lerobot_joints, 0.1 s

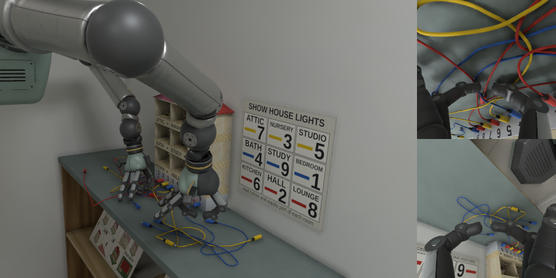R joints 76 80 -103 119 -53 -11 -16, 415 -347 131, 17 20 -97, -76 65 0, 12, tips 0 -16 129, 23 100 132, 0 14 131, -23 103 129. L joints 76 37 -123 100 -34 -16 -1, 456 136 6, 11 -24 -96, 83 55 -4, 15, tips 0 17 129, 23 -103 129, 0 -16 131, -23 -102 130. Torso joints 874. Base. Camera -3 -1067 542, 50 83 -25, 86 -51 4
{"right_j1.pos": 76.2, "right_j2.pos": 79.6, "right_j3.pos": -102.6, "right_j4.pos": 119.0, "right_j5.pos": -53.0, "right_j6.pos": -10.9, "right_j7.pos": -15.9, "right_grip.pos": 10, "right_thumb_x.pos": 0.0, "right_thumb_y.pos": -15.8, "right_thumb_z.pos": 128.8, "right_index_x.pos": 23.0, "right_index_y.pos": 99.9, "right_index_z.pos": 131.6, "right_middle_x.pos": 0.0, "right_middle_y.pos": 14.0, "right_middle_z.pos": 130.8, "right_ring_x.pos": -23.0, "right_ring_y.pos": 102.6, "right_ring_z.pos": 129.2, "left_j1.pos": 76.1, "left_j2.pos": 37.1, "left_j3.pos": -123.1, "left_j4.pos": 100.5, "left_j5.pos": -34.1, "left_j6.pos": -16.0, "left_j7.pos": -0.6, "left_grip.pos": 12, "left_thumb_x.pos": 0.0, "left_thumb_y.pos": 16.9, "left_thumb_z.pos": 129.2, "left_index_x.pos": 23.0, "left_index_y.pos": -102.5, "left_index_z.pos": 129.2, "left_middle_x.pos": 0.0, "left_middle_y.pos": -15.5, "left_middle_z.pos": 130.6, "left_ring_x.pos": -23.0, "left_ring_y.pos": -102.1, "left_ring_z.pos": 129.6, "t1.pos": 874.0, "forward.pos": 0.0, "left.pos": 0.0, "turn_left.pos": 0.0}

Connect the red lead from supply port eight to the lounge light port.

{"right_j1.pos": 76.2, "right_j2.pos": 79.6, "right_j3.pos": -102.6, "right_j4.pos": 119.0, "right_j5.pos": -53.0, "right_j6.pos": -10.9, "right_j7.pos": -15.9, "right_grip.pos": 10, "right_thumb_x.pos": 0.0, "right_thumb_y.pos": -16.2, "right_thumb_z.pos": 128.8, "right_index_x.pos": 23.0, "right_index_y.pos": 103.4, "right_index_z.pos": 128.2, "right_middle_x.pos": 0.0, "right_middle_y.pos": 14.0, "right_middle_z.pos": 130.6, "right_ring_x.pos": -23.0, "right_ring_y.pos": 101.8, "right_ring_z.pos": 130.0, "left_j1.pos": 75.8, "left_j2.pos": 36.6, "left_j3.pos": -123.0, "left_j4.pos": 99.8, "left_j5.pos": -34.0, "left_j6.pos": -15.9, "left_j7.pos": -0.5, "left_grip.pos": 12, "left_thumb_x.pos": 0.0, "left_thumb_y.pos": 17.1, "left_thumb_z.pos": 129.2, "left_index_x.pos": 23.0, "left_index_y.pos": -102.3, "left_index_z.pos": 129.6, "left_middle_x.pos": 0.0, "left_middle_y.pos": -16.0, "left_middle_z.pos": 130.5, "left_ring_x.pos": -23.0, "left_ring_y.pos": -102.6, "left_ring_z.pos": 129.6, "t1.pos": 874.0, "forward.pos": 0.2, "left.pos": 0.0, "turn_left.pos": 0.0}
